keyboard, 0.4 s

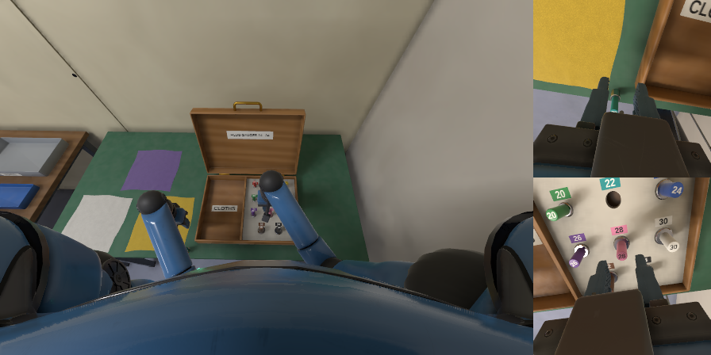R 16 757 288, 1 100 0, 100 -1 -1, 35. L -336 756 218, 0 100 0, 100 0 -1, 35. Base. Head 0 60. Camera 874, 0 87 50, 100 0 0

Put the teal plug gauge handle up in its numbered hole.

B -6 20 -1.1
